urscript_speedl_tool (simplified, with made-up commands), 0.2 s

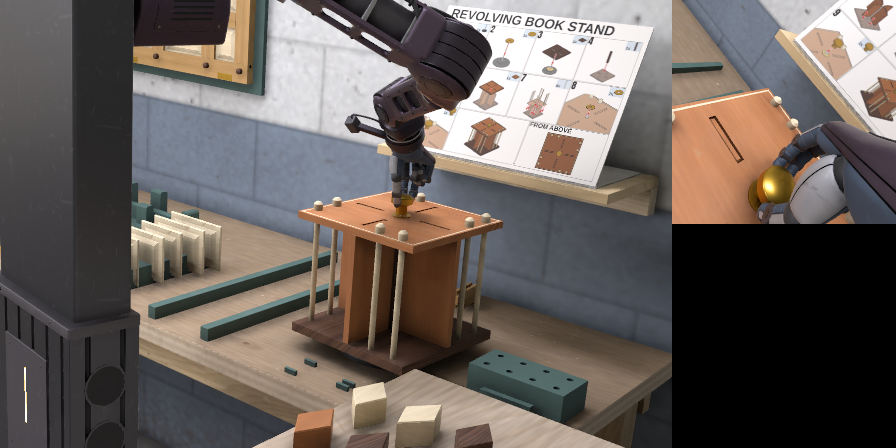R 140 416 1663, -1 100 -1, 41 1 91, 31, tips 13 18 104, 21 61 105, 5 62 105, -8 35 47, -18 35 43. Base. Camera 696, 2 27 96, 100 -6 0

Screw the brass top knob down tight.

speedl(in_tool([0.000, -0.003, -0.001, 0.00, -0.01, 1.70]), a=5)
rq_move(203)
set_thumb([0.000, -0.017, 0.004])
set_index([0.000, 0.007, 0.000])
set_middle([-0.003, 0.006, 0.003])
set_ring([0.000, 0.000, 0.000])
set_little([0.000, 0.000, 0.000])
set_base([0.000, 0.000, 0.00])
